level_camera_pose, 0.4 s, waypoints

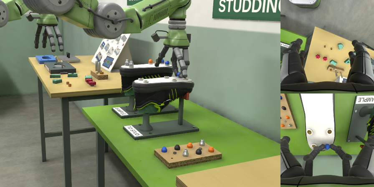R 123 202 1106, -1 100 0, -39 0 92, 126, tips 18 -98 131, 18 104 128, -18 14 148, -18 -14 148. L -392 153 1401, 0 100 0, -69 0 72, 126, tips 18 74 147, 18 -74 147, -18 -74 147, -18 74 147. Base. Camera 1159, 0 24 97, 100 -2 0
R531551526499600500461500592126t500500500i500500500m500500500r500500500 L402538600500600500431500572126t500500500i500500500m500500500r500500500 B500500500

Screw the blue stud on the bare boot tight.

R531551527499600500477500597126m500480492r500520492
